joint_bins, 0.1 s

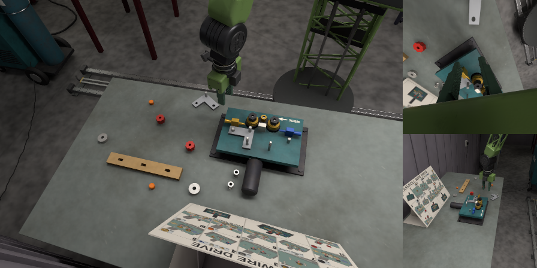R joints 8 48 110 1 22 79, 811 -100 974, 0 0 -100, -100 -5 0, 36. Torso joints 816. Base. Camera 1264 229 1648, -38 -39 -84, -60 79 -10

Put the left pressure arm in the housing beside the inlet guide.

132 128 128 128 128 98 88 128 128 128 128
